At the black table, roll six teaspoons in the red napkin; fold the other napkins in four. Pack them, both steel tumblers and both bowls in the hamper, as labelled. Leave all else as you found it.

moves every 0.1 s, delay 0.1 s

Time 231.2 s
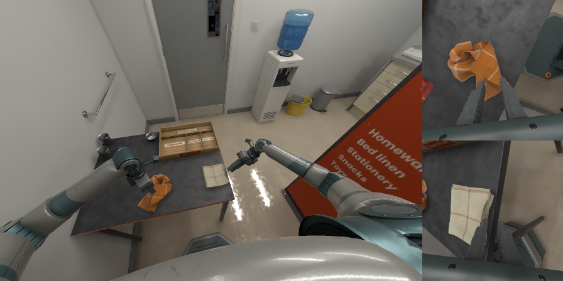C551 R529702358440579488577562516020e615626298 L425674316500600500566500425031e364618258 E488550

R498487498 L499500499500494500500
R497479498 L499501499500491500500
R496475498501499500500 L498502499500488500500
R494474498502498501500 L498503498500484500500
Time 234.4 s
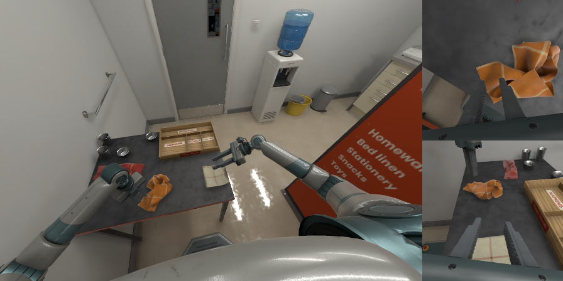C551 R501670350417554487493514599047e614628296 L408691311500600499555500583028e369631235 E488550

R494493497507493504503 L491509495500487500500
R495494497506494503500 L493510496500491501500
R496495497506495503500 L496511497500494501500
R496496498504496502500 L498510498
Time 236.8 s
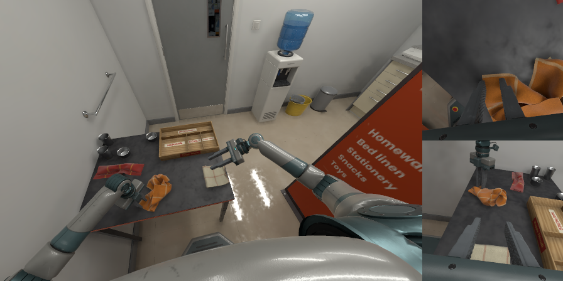C551 R498667349415550482480500598050e611629297 L404707309500600500538500593028e373635230 E488550

hold
L500502499500500500490
hold
hold
hold
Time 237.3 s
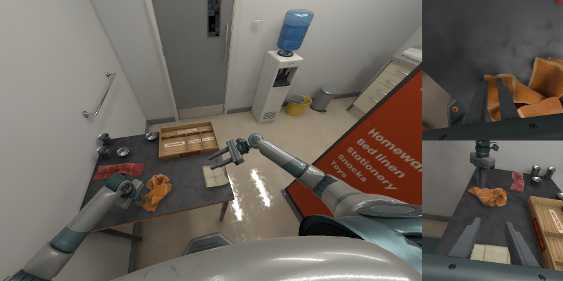C551 R498667349415550482480500598050e611629297 L404707309500600500538500593019e373634230 E488550

L500502499500500500493
hold
hold
hold
L500502499500500500494
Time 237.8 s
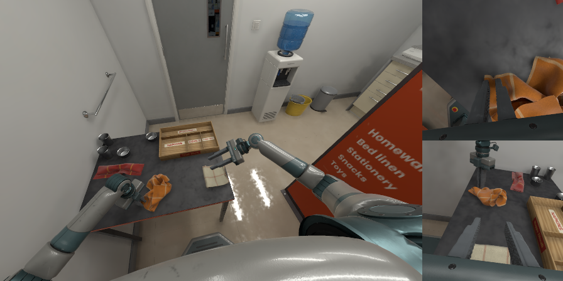C551 R498667349415550482480500598050e611629297 L404707309500600500538500593013e373634230 E488550

L500502499500500500494
hold
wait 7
L500495500502499500500
L500488502504499500500
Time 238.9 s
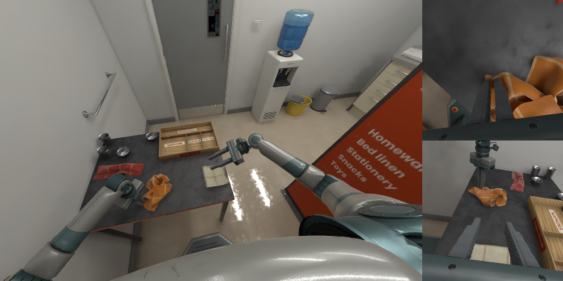C551 R498667349415550482480500598050e611629297 L404707309500600500538500593009e373634230 E488550

L500477505506498501500
L501468506508497501500
L501459509511496502495
L502454510513496502500
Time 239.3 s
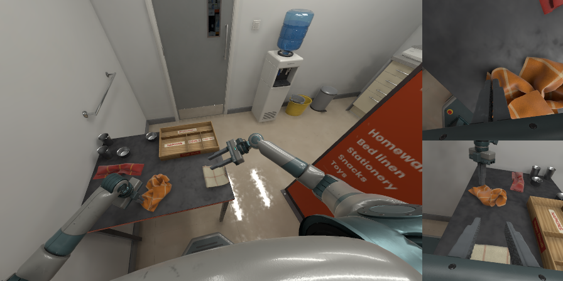C551 R498667349415550482480500598050e612629297 L404700311499600507536493593002e372633228 E488550

L503452514515495502500
L505453518516495501500
L507456523517494501500e499500500
L509458526518494500500e502501503
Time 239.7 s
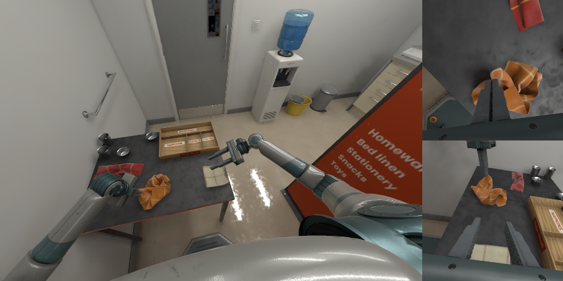C551 R498667349415550482480500598050e612629297 L405684316496597524531478593002e370632225 E488550

L510459528518494500500
L511458529519494500500
L511458529519494500500
L510458528519493500500
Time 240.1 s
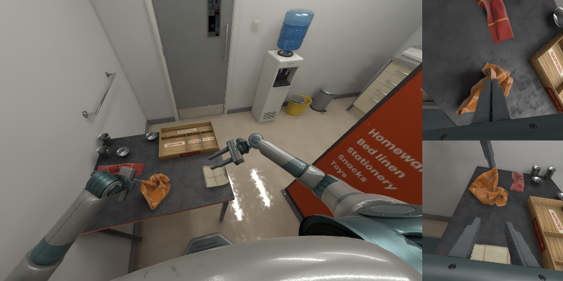C551 R498667349415550482480500598050e612629297 L408670326493590543524459588002e371633226 E488550

L510458528519493500500
L510458528519493500500
L510457528520494500500e517511511
L510457528519494500500e517511512
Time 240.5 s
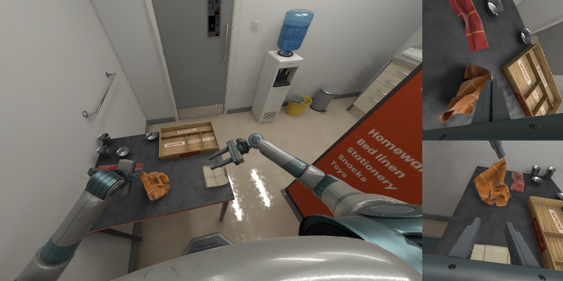C551 R498667349415550482480500598050e612629297 L411656335489579561517441579002e376637228 E488550

L510456526518494499500e516510514
L510455525517495497500e517509517
R500499499 L511453524516496494500e514507519
L511452524514497492500e512505522
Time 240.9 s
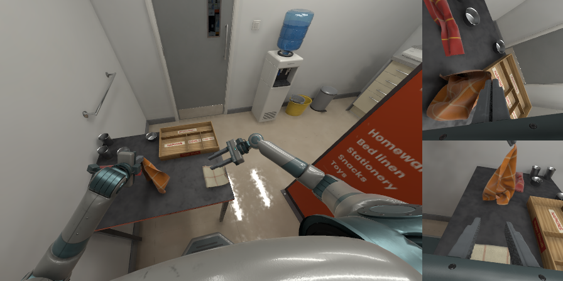C551 R498667349415550482480500598050e611629297 L415642345486565575511426566002e381640233 E488550

L511452523513498490500e510503524
L511451522512499490500e510502526
L510451521512499490500e511501527
L510451521512499490500e512501528
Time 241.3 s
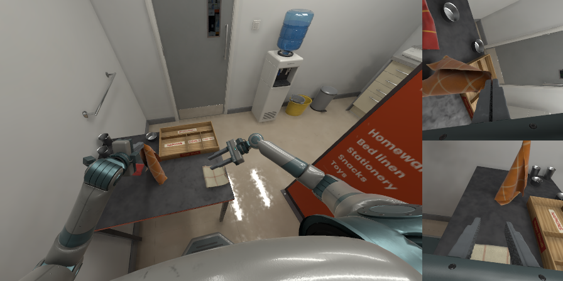C551 R498667349415550482480500598050e611629297 L418626353491554583501416555002e385641241 E488550

L510453520512499490500e513501527
L510456519511499491500e513500526
L508460517510498492500e511499525
L507465515509499493500
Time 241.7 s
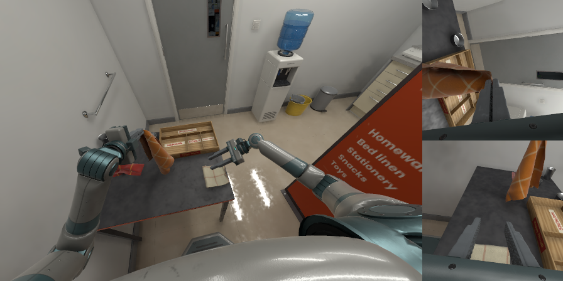C551 R498667349415550482480500598050e611629297 L422611360495544590491410543002e389642250 E488550

L506471512508499494500
L505476509507499495500
L504481506505499496500
L503485505504499497500
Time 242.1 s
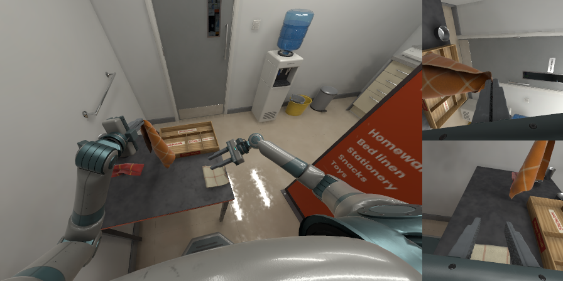C551 R498667349415550482480500598050e611629297 L424601364497536593484408536002e393641257 E488550

L501490503
hold
hold
hold
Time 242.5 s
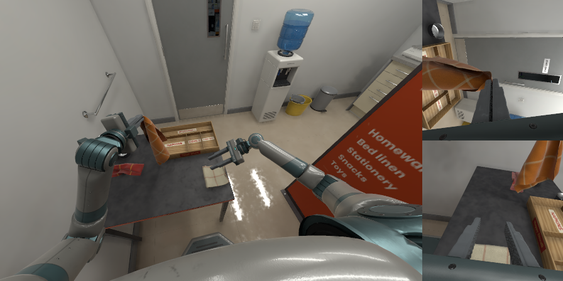C551 R498667349415550482480500598050e611629297 L424598365497534594482407533002e395641259 E488550

hold
L500499498
hold
L499499497
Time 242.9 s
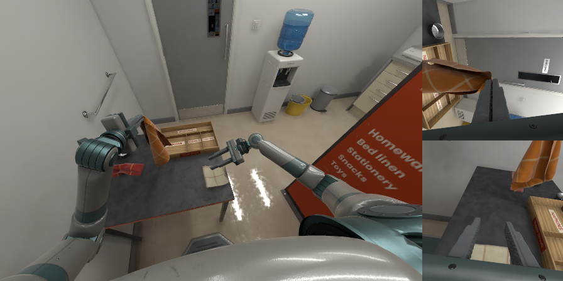C551 R498667349415550482480500598050e611629297 L424598365497534594482407533002e395641259 E488550

hold
L499499498
hold
hold
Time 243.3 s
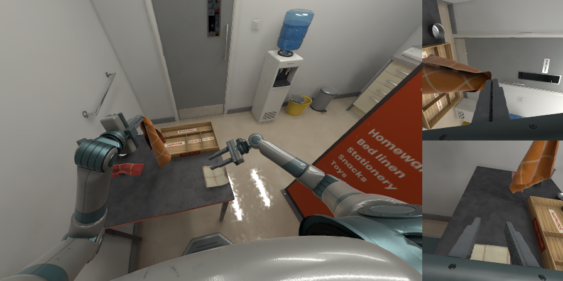C551 R498667349415550482480500598050e611629297 L424598365497534594482407533002e395641259 E488550

hold
hold
hold
hold
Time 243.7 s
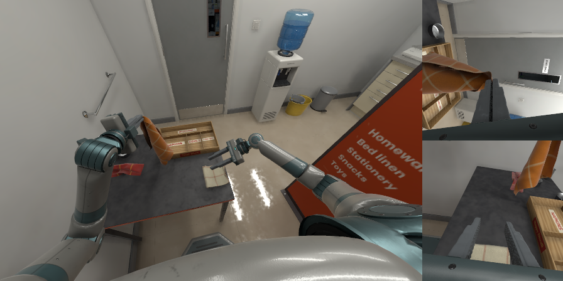C551 R498667349415550482480500598050e611629297 L424598365497534594482407533002e395641259 E488550

hold
hold
hold
hold
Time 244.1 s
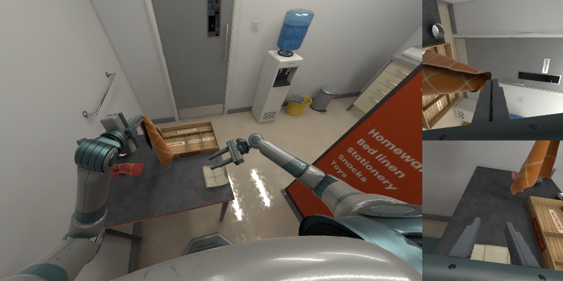C551 R498667349415550482480500598050e611629297 L424598365497534594482407533002e395641259 E488550

hold
hold
hold
hold
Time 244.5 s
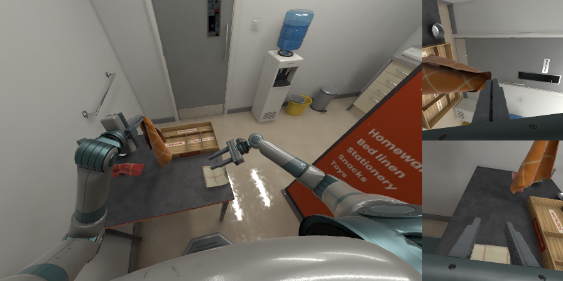C551 R498667349415550482480500598050e611629297 L424598365497534594482407533002e395641259 E488550

hold
hold
hold
hold
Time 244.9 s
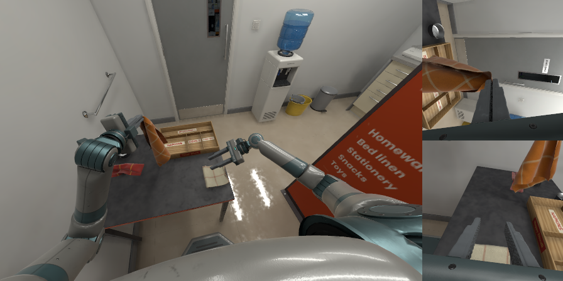C551 R498667349415550482480500598050e611629297 L424598365497534594482407533002e395641259 E488550

hold
hold
hold
hold
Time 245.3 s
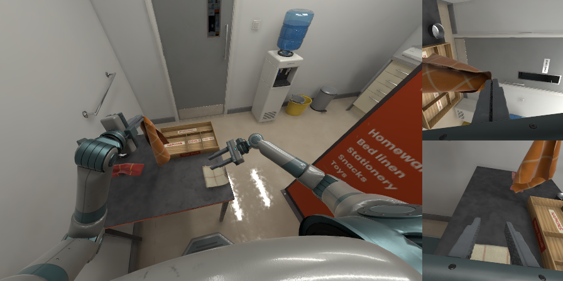C551 R498667349415550482480500598050e611629297 L424598365497534594482407533002e395641259 E488550

hold
hold
hold
hold
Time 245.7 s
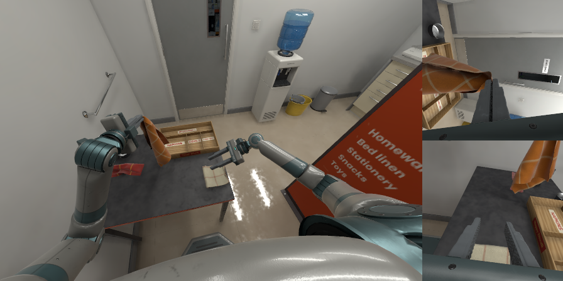C551 R498667349415550482480500598050e611629297 L424598365497534594482407533002e395641259 E488550

hold
hold
hold
hold
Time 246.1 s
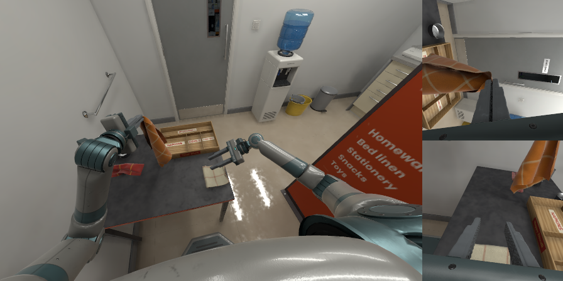C551 R498667349415550482480500598050e611629297 L424598365497534594482407533002e395641259 E488550

hold
hold
hold
hold
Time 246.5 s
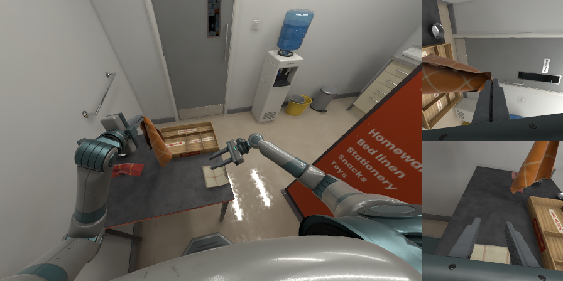C551 R498667349415550482480500598050e611629297 L424598365497534594482407533002e395641259 E488550

hold
hold
hold
hold
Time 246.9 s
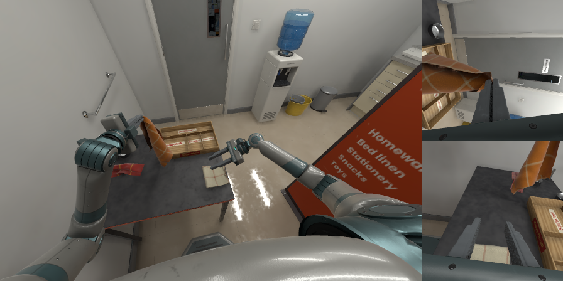C551 R498667349415550482480500598050e611629297 L424598365497534594482407533002e395641259 E488550

hold
Le508504501
Le523510501
L500499499500500499500e537515502
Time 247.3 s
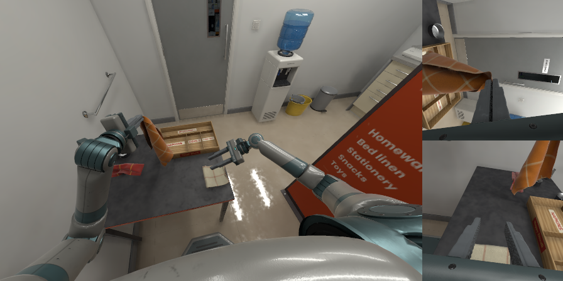C551 R498667349415550482480500598050e612629297 L424598365497534594482407533002e395641259 E488550

Le546517503
Le549516504
Le551514505
Le551511506
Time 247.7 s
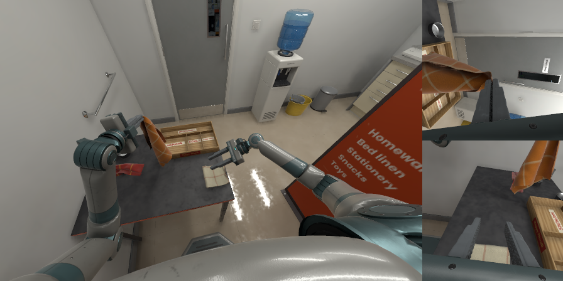C551 R498667349415550482480500598050e611629297 L424598365498534594481408533002e408646260 E488550

Le551509507
Le548506507
hold
hold
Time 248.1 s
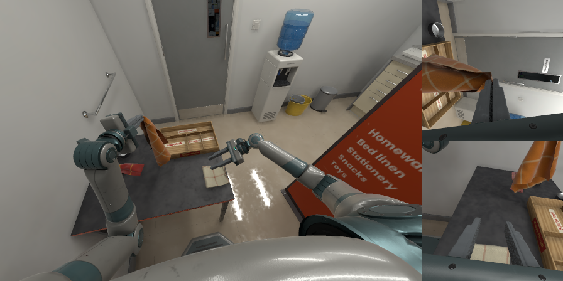C551 R498667349415550482480500598050e611629297 L424598365498534594481408533002e424650262 E488550

L499499498
hold
hold
hold
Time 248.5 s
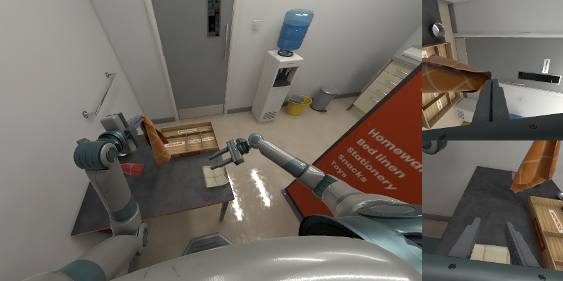C551 R498667349415550482480500598050e611629297 L424598365497534594481408533002e428650262 E488550

hold
hold
hold
hold
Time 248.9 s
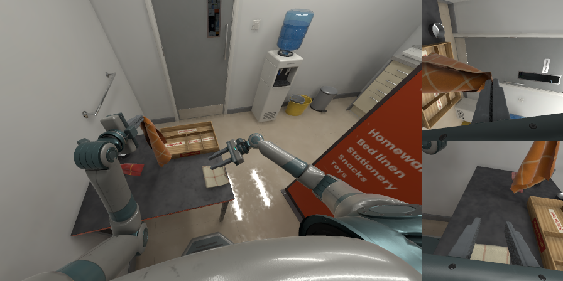C551 R498667349415550482480500598050e611629297 L424598365497534594481408533002e428650262 E488550

hold
hold
hold
hold
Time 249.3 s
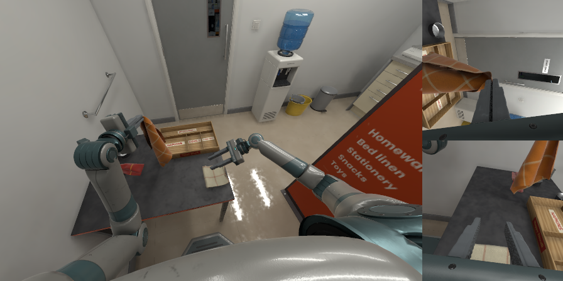C551 R498667349415550482480500598050e611629297 L424598365497534594481408533002e428650262 E488550

hold
hold
hold
hold
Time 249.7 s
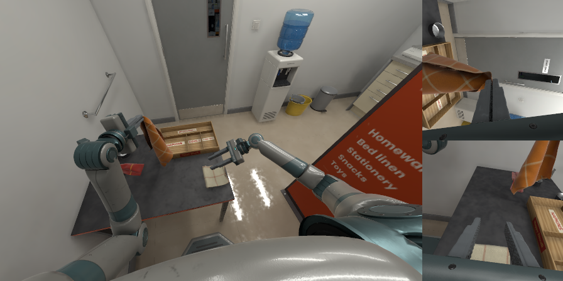C551 R498667349415550482480500598050e611629297 L424598365497534594481408533002e428650262 E488550

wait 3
L502499498500503500500
L505499497500506500500
L509498496500509500500
L512498495501512500500
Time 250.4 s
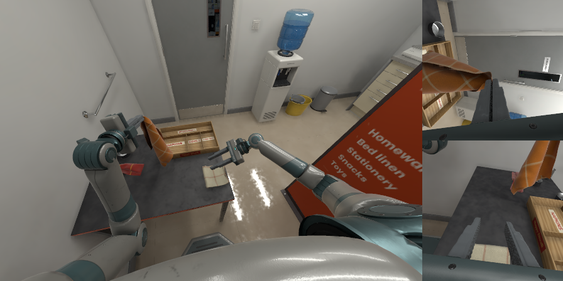C551 R498667349415550482480500598050e611629297 L425598365499534594482408534002e427650262 E488550

L514498495501514500500
L515499494500515500500
L516499494500516500500
L516499493500516500500
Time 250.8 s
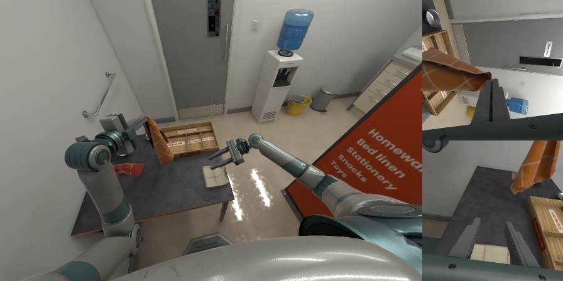C551 R498667349415550482480500598050e611629297 L429598364513534593487407536002e422650261 E488550

L516499493500516499500
L516499493500516499500
L516499493500516500500
L515498493501516500500
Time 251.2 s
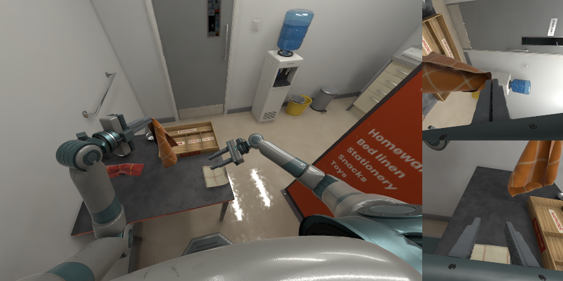C551 R498667349415550482480500598050e611629297 L435598362530534589494408538002e415648260 E488550

L514498492501516500500
L512498491500516500500
L510499490500516500500
L509499490500516500500
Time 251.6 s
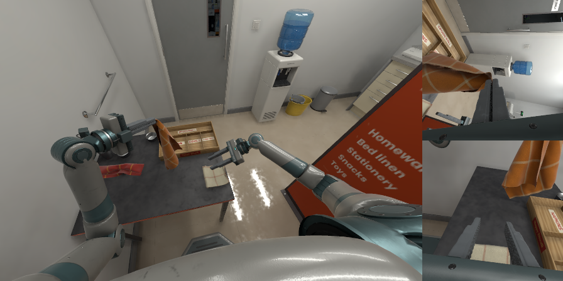C551 R498667349415550482480500598050e611629297 L440598360546534582501407538002e409647260 E488550

L508499490500516499500
L507499489500516500500
L507499489500516500500e487493505
L507499489500515500500
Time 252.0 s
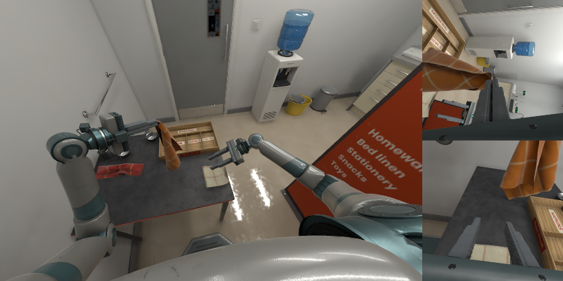C551 R498667349415550482480500598050e611629297 L443598357560534572508407537002e402644260 E488550

L508499489500515500500
L508499489500516500500
L507499488500516500500
L506499488500516500500
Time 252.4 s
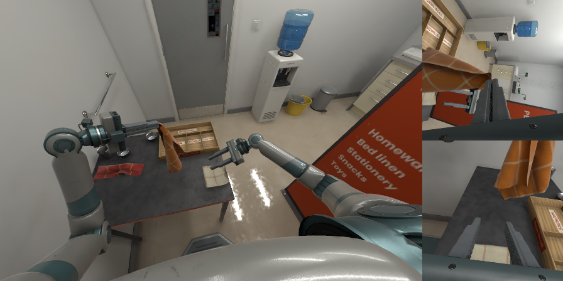C551 R498667349415550482480500598050e611629297 L446598354572534561514407535002e399642261 E488550

L506499488500516500500
L507499488500516500500
L507499488500516500500
L506499488500515500500
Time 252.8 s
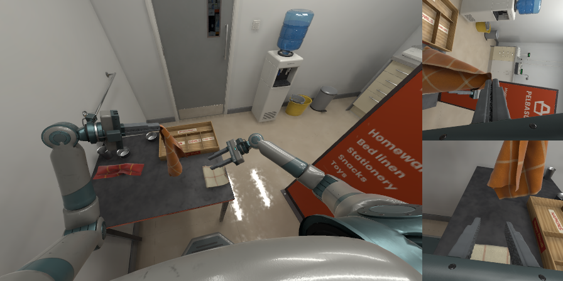C551 R498667349415550482480500598050e612629297 L448598350582534546521408532002e395639264 E488550

L505499489500514500500
L505499489500513500500
L504499491500511500500
L504498492500509500500
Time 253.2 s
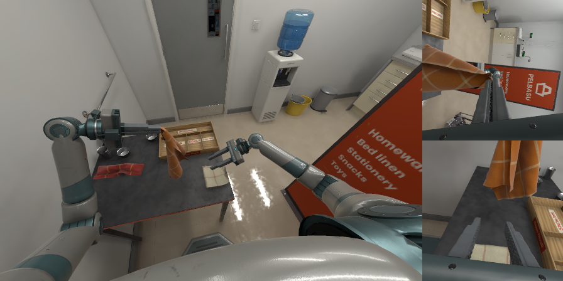C551 R498667349415550482480500598050e612629297 L450598347588534532526408528002e393636267 E488550

L503499493500507500500e502497508
L502499494500506500500
hold
hold
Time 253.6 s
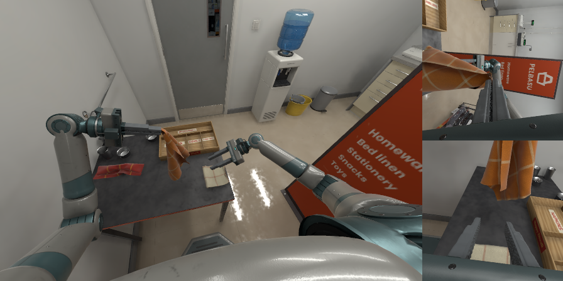C551 R498667349415550482480500598050e612629297 L451598345591534523528408526002e393635269 E488550

hold
hold
hold
hold
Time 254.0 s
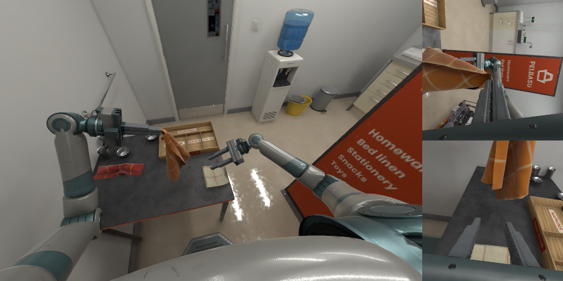C551 R498667349415550482480500598050e612629297 L451598344591534522529408525002e393635270 E488550

hold
hold
hold
hold
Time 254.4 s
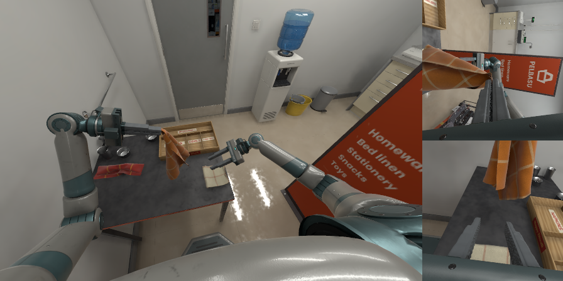C551 R498667349415550482480500598050e612629297 L451598344591534522529408525002e393635270 E488550

hold
hold
hold
hold
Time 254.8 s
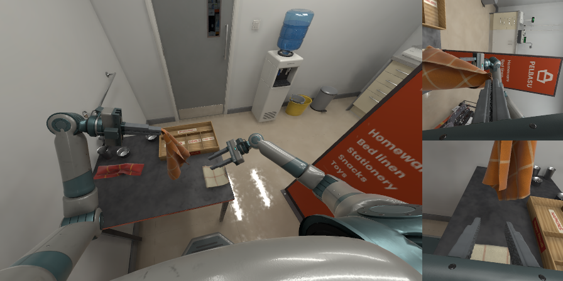C551 R498667349415550482480500598050e612629297 L451598344591534522528408525002e393635270 E488550

hold
hold
hold
hold
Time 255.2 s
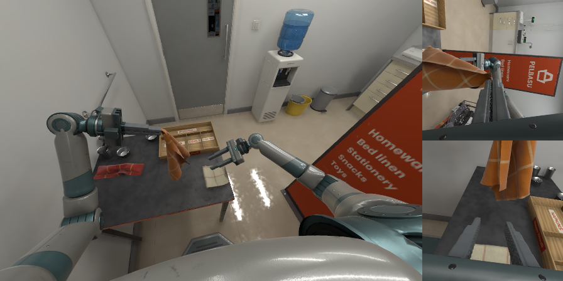C551 R498667349415550482480500598050e612629297 L451598344591534522528408525002e393635270 E488550

hold
hold
hold
hold
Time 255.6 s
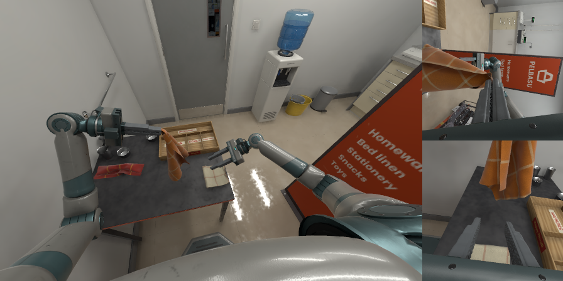C551 R498667349415550482480500598050e612629297 L451598344591534522528408525002e393635270 E488550

hold
hold
hold
hold
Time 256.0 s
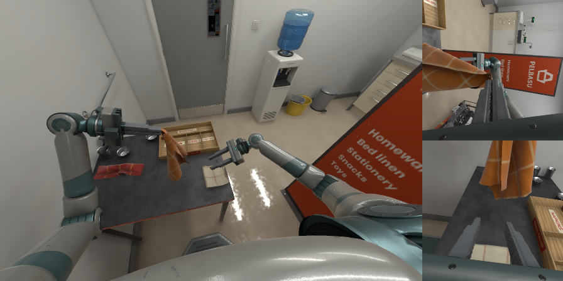C551 R498667349415550482480500598050e612629297 L451598344591534522529408525002e393635270 E488550

hold
R494496499500500501500
R488493499500500502497
R479489499500500504500
R474486499499500505500
